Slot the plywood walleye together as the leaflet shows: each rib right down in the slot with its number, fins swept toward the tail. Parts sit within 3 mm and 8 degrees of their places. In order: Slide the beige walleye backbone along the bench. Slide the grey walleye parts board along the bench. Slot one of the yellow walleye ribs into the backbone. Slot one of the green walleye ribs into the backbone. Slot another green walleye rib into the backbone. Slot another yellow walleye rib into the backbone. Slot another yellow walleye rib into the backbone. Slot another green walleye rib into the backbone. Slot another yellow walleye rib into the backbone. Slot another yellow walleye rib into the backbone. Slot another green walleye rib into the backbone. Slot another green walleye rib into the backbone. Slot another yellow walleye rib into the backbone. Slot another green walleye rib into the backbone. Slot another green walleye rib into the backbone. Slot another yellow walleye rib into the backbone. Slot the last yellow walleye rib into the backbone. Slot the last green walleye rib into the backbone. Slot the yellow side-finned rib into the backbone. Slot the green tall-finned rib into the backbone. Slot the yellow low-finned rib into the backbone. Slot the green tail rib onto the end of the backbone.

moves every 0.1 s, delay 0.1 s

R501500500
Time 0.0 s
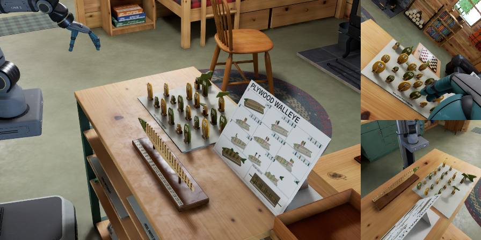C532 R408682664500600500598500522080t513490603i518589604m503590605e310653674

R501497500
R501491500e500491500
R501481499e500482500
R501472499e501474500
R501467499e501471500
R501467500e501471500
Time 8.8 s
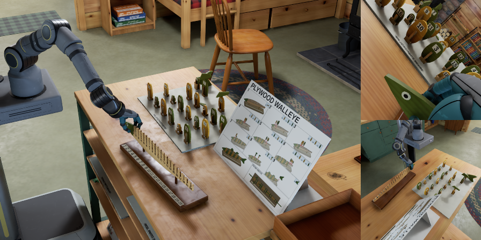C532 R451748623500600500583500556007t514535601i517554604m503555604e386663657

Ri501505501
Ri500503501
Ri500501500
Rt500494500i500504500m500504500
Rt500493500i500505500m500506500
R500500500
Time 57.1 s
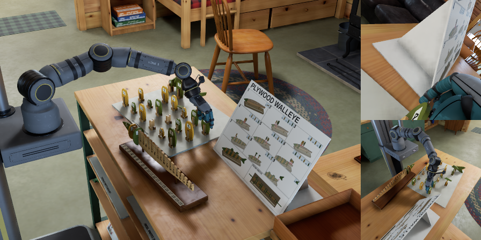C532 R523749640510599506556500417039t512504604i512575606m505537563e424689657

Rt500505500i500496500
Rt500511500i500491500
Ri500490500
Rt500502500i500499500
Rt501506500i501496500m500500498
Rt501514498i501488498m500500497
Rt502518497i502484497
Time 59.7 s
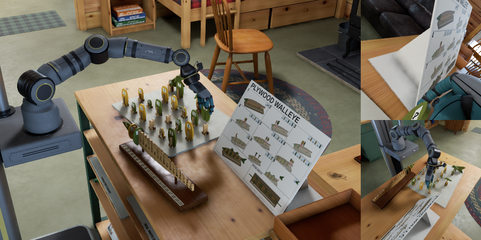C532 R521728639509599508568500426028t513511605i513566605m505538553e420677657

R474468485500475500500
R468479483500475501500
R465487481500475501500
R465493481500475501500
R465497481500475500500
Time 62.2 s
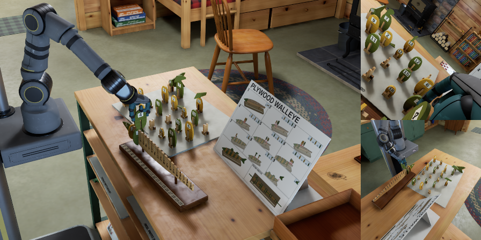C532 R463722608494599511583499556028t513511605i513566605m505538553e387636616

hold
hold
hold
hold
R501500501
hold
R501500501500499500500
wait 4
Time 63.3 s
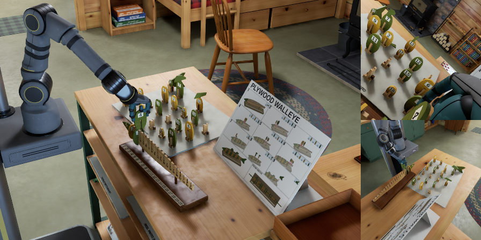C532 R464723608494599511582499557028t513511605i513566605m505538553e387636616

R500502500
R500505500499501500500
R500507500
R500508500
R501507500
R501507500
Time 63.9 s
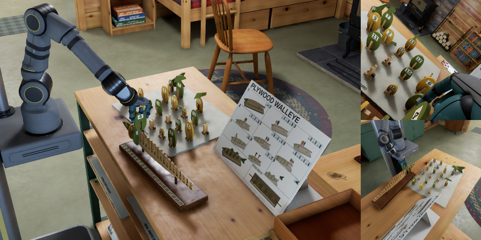C532 R463725608494599510583499556028t513511605i513566605m505538553e388636616

R501507500
R501508500
R500508500
R500508500
R500507501
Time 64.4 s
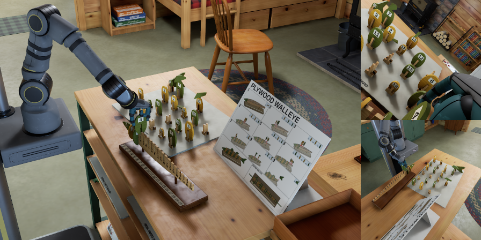C532 R463728608494599510583499556028t513511605i513566605m505538553e390637616

R501508500
R501508500
R501508500
R500507500
R500507500
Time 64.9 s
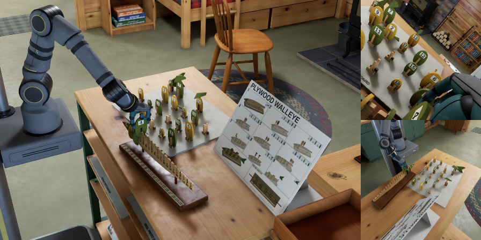C532 R463731608494599510583499556028t513511605i513566605m505538553e392637616

R500508500
R501508500
R501508500
R501507500
R501506500
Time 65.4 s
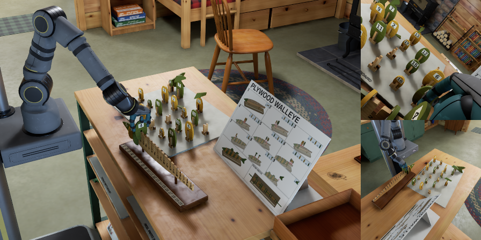C532 R464734608494599510583499556028t513511605i513566605m505538553e394638616

R500506500
R500505500
R500505500
R501505500
R501506500
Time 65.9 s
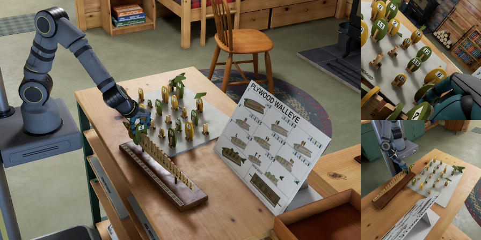C532 R463736608494599510583499556028t513511605i513566605m505538553e396639616

R501507500
R501507500
R500507500
R500507500
R500507500
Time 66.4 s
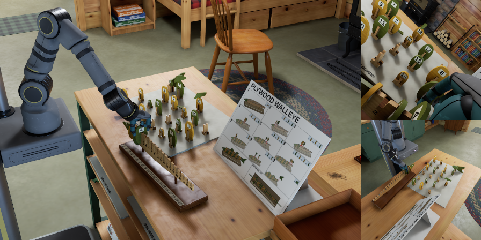C532 R463739608494599510583499556028t513511605i513566605m505538553e398639616

R501507500
R501507500e508503503
R501507500
R501507500
R500507500
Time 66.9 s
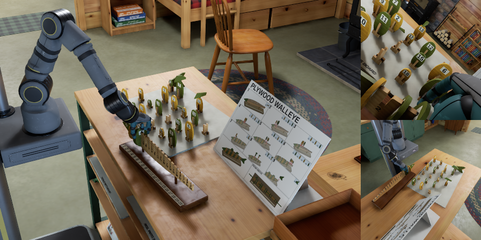C532 R464742608494599510583499556028t513511605i513566605m505538553e401640617

R500507500
R500507500
hold
hold
R501500500
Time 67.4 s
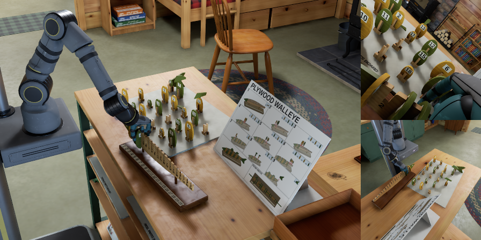C532 R463744608494599510583499556028t513511605i513567605m505538553e402641617

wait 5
Rt501516497i501486498
Rt500506500i500495500
Rt500499500i500501500
Rt500499500i500501500
Rt500498500i500502500
Rt500498500i500502500
Rt500494500i500506500m500500501
Ri500506500m500499505
Rm500500505
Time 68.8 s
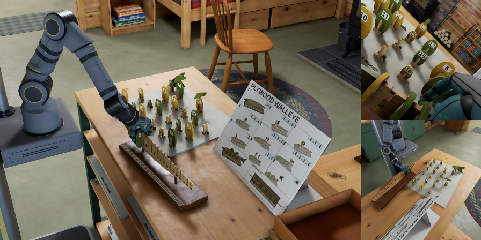C532 R464744608494599510583499556038t513505605i513573605m505538554e402641617

Rt500499500m500500505
Rm500501504
Rm500500503
Rm500498506
Rm500499507
Rm500499507
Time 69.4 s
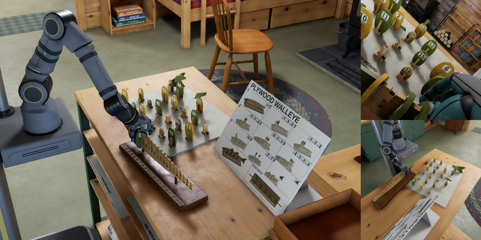C532 R464743608495599510583499556039t513504605i513575605m505536559e402641617

hold
Rm500501506
R500495501
R501483501m500502506
R499470507500497501500t500499500m500503505
R496461518500491501500m500501500
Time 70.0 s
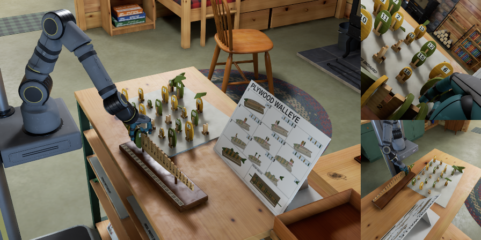C532 R464739609494599510583499556039t513504605i513575605m505537566e398639617

R491463533500484501500m500500497
R488475545500478501500
R486487553500475501500m500500497
R486496555500474501500
R486500555500474500500m500500499
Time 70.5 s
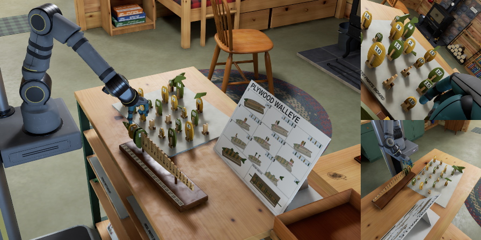C532 R460730623491599508567500574040t513503605i513575605m505537563e389636618

R486501553501473500500
R486502552501473500500
R487502551500473501500
R487502550500473501500
R487501550500474500500
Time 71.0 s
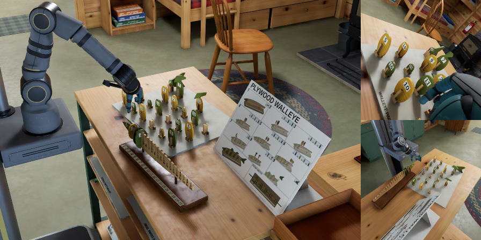C532 R453730645489599503533500594040t513503605i513575605m505537562e391637622

R486501549501473500500
R487501549501474500500
R487502549500473501500
R487502550500474501500
R486502551500473500500
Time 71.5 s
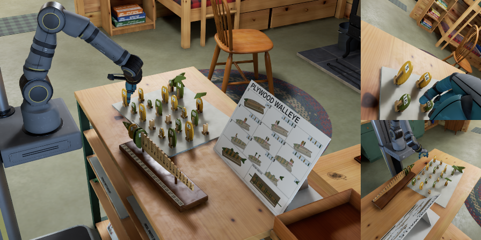C532 R448731665487599499497501600040t513503605i513575605m505537562e396639628

R486501552500474500500
R486502553500474500500
R485503554500474500500
R486507552501475500500
R487511547501478500500
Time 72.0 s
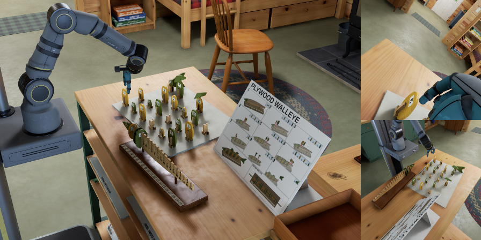C532 R443732683489599494465501594040t513503605i513575605m505537562e401643636

R490516537501482500500e514518525
R493519526500486500500
R496518515500490500500
hold
hold
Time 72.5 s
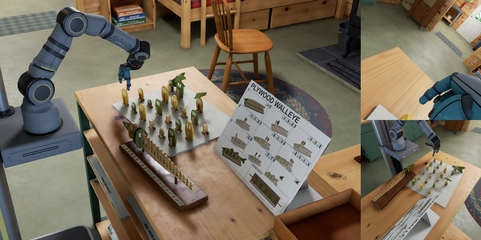C532 R439738696490599492445501584040t513503605i513575605m505537562e406650644

hold
R500500499
hold
R500501499
R501508499501500500500
R500516498
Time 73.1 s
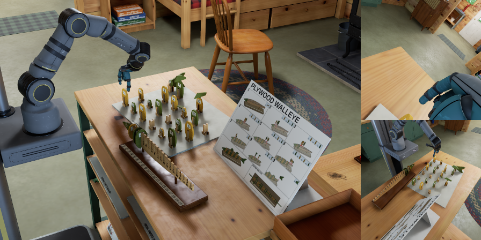C532 R439739696490599493444501583040t513503605i513575605m505537562e406650644

R500522498
R500523498
R500520499
R500516499
R500510499
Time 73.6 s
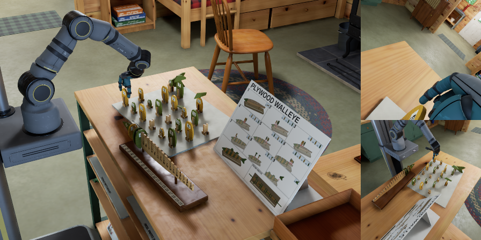C532 R439748696490599493444500583040t513503605i513575605m505537562e410653646

hold
hold
Rt500502500i500497500
Rt500507500i500491500
Rt500511500i500489500
Ri500495500
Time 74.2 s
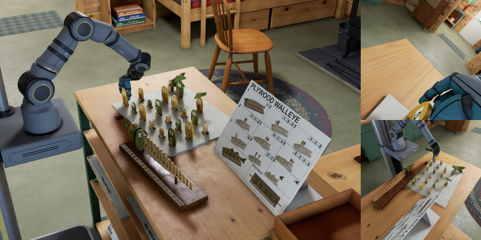C532 R439749696490599493444500583034t513506605i513570605m505537562e410653646

Rt499498500
Rt500504500i501492500m500500499
Rt500511499i501484498m500500497
Rt501519497i502480496
Rm500500497
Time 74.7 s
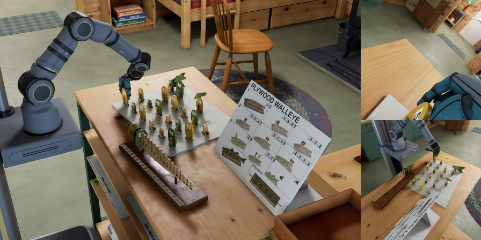C532 R439749696490599493444500583030t513509605i513566605m505537561e410653646

Rt501521497i502480496m500500497
hold
Rm500500497
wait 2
R501487500m500500498
R501473500
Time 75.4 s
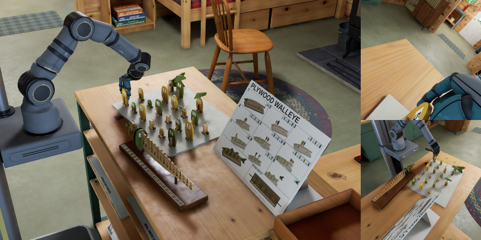C532 R439749696490599493444500583029t513509605i513566605m505537555e410653646

R501454499501502500500
R501443496501506500500m500501498
R504439487500513501500
R507442476500519501500
R511454463500523501500
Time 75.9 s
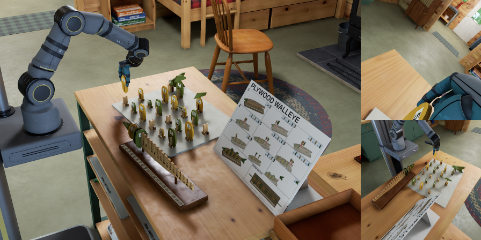C532 R440728693489599495453500588030t513509605i513566605m505538553e401644639

R514468454500525501500
R515482448500525500500
R517492446499525500500
R516497446499525500500
R516499447499525501500
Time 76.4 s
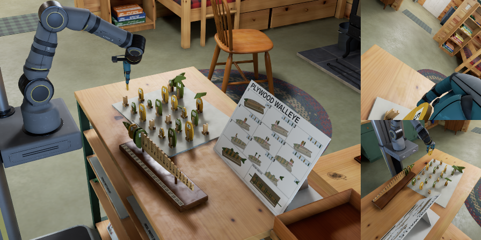C532 R446720674488599499486500599030t513509605i513566605m505538553e392638628

R516500448500525501500
R516500448500525500500
R516500448500525500500
R515500449499526500500
R515500449499526500500
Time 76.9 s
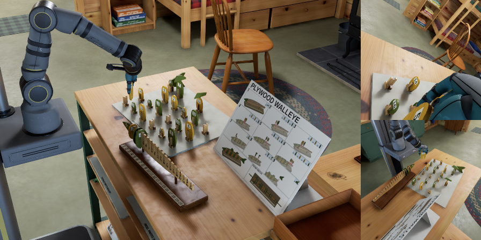C532 R452720652488599503524500597030t513509605i513566605m505538553e387636622

R515500449499526500500
R516500448500525500500
R516500447500525500500
R516500446500525500500
R516500445499525500500
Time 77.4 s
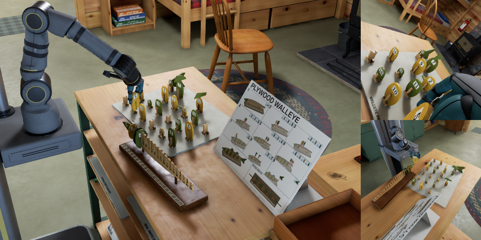C532 R458720633490599507553499585030t513509605i513566605m505538553e385635618

R516500445499525500500
R517500445499524500500
R516501448499522500500
R515502453500519500500
R512504461500515500500
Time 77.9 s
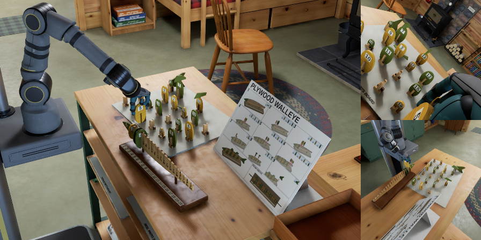C532 R464720612492599510577500564030t513509605i513566605m505538553e388636616

R509506470500512500500
R506505481
hold
hold
hold
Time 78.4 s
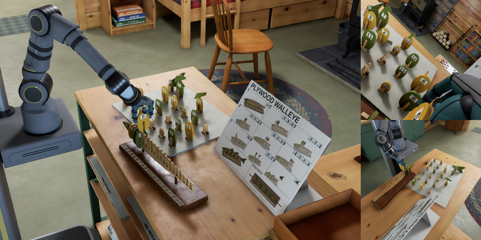C532 R466722604493599510583500556030t513509605i513566605m505538553e391637616

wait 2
R500502501499500500500
R500504501
R500506501499501501500t502520497
R500507501499501501500
R500507501
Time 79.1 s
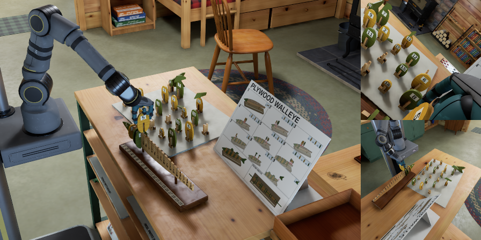C532 R466724605493599509583501555030t513509605i513566605m505538553e391637616

R500507501
R500507500
R500507500
R500507500
R501507500
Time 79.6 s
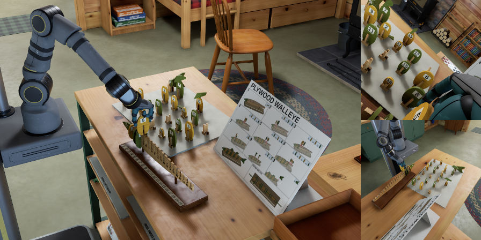C532 R466727605492599509584501555030t513509605i513566605m505538553e392637616

R501507500
R501507500
R500507500e506502503
R500507500
R500507500
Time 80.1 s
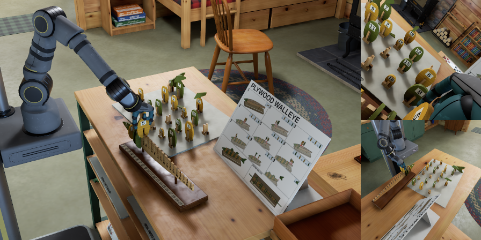C532 R466729605492599509584501555030t513509605i513566605m505538553e395638616

R501507500
R501507500
R501507500
R500507500
R500507500
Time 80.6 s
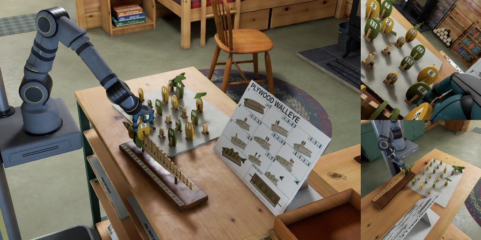C532 R466732605492599509584501555030t513509605i513566605m505538553e397639617

R500507500
R500507501
R500506500
R501506500
R501505500
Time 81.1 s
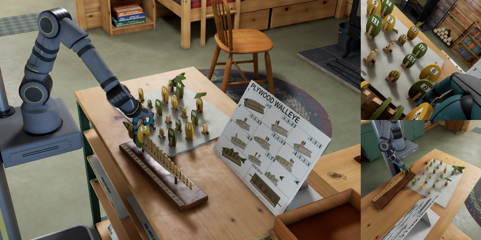C532 R466735605492599509584501555030t513509605i513566605m505538553e398639617

R501505500
R500505500
R500506501
R500507501
R500507501
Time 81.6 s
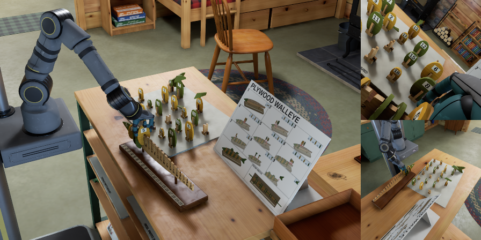C532 R466737605492599509584501555030t513509605i512566605m505538553e400640617

R500508500
R500508500
R500508500
R500507501
R500507501
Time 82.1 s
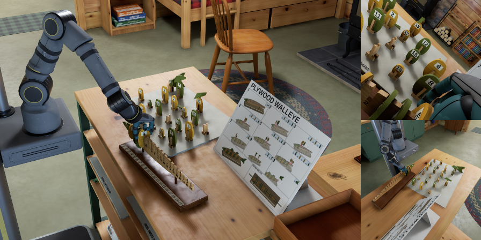C532 R466740605492599509584501555030t513509605i512566605m505538553e402641616

R500507501
R500508501
R500508501
R500508501
R501507501
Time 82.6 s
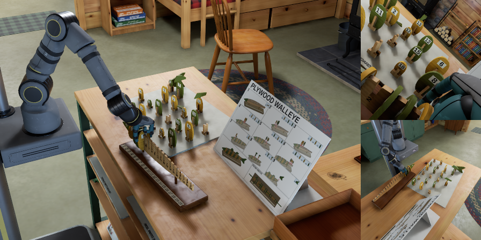C532 R466743605492599509584501555030t513509605i512566605m505538553e404642616

hold
hold
R500500500
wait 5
Rt501515498i502485497
Rt500505500i500495500
Rt500499500i500501500
Rt500499500i500501500
Rt500498500i500502500
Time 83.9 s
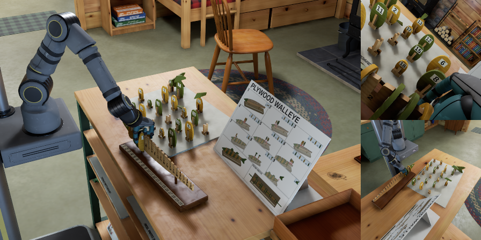C532 R466744605492599509584501555033t512507605i512568605m505538553e404642616

Rt500498500i500502500
Rt500495500i500507500m500500501
Rt500494500i500507500m500499505
Rt500497500m500498506
Rm500499506
Rm500500505
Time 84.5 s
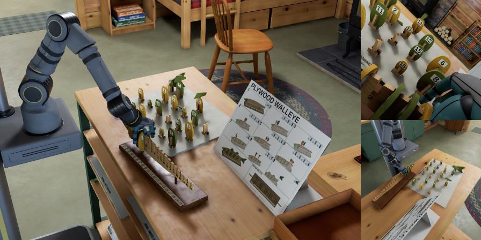C532 R466744605493599509584501555041t512502605i512575605m505536557e404642616

Rt500501500m500501506
Rm500501506
Rm499502506
Rm499501506
Rm499501506
Rm500501507
R501496501m500502507
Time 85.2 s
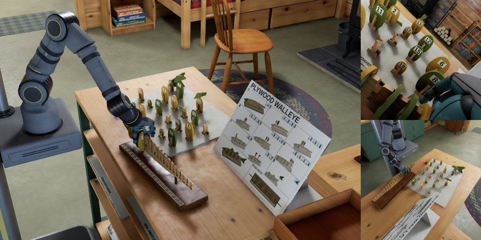C532 R466743605493599509584501555040t512503605i512575605m505536560e404642616

R501483501m500502508
R504471502500503501500m500502506
R508463504500509500500m500500501
R513466508500515500500m500499496
R520476512500521500500
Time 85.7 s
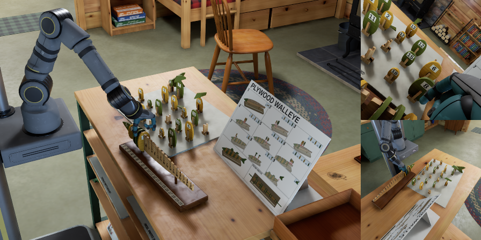C532 R468733606493599509587501549040t512503605i512575605m505537566e397639617

R525486515500524500500m500499496
R527493516500526500500
R527497516500526499500m500500499
R526499516500527499500
R525501515500527499500
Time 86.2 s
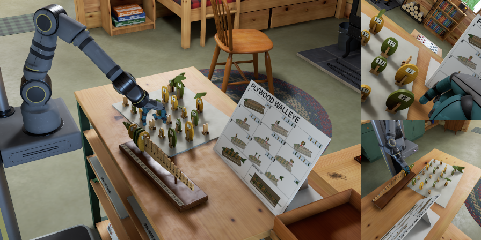C532 R479730612497599511599502513040t512503605i512575605m505537562e394638620

R525501515500527499500
R524502515500527499500
R525502515500526499500
R525502515500526499500
R525502515500526499500
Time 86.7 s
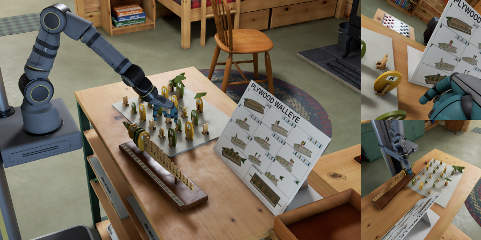C532 R488731618501599512597501477040t512503605i512575605m505537562e398640629

R525501515500527500500
R525501515500527499500
R525501515500527499500
R525502516500527499500
R526504516500527499500
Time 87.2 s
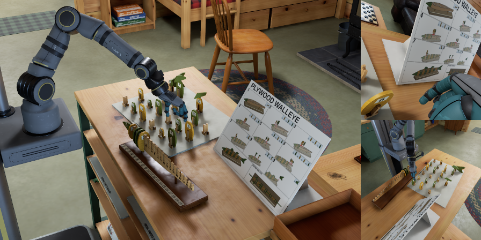C532 R497732623505599511585501447040t512503605i512575605m505537562e403652652

R526507516500526499500
R524510515499524499500e517554534
R520514512499522499500
R515516509500519500500
R509516505500515500500
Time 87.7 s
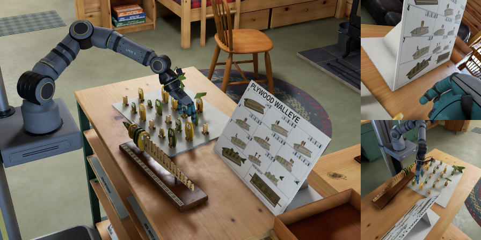C532 R506736629509599508563501423040t512503605i512575605m505537562e410672665

R505513502500510500500
R502508501
hold
hold
hold
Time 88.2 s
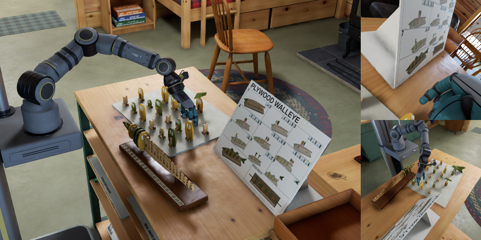C532 R507739630509599507556500417040t512503605i512575605m505537562e411677666

R500507499500501499500
R500515498
R500522498
R500523499
R500520499
R500516499
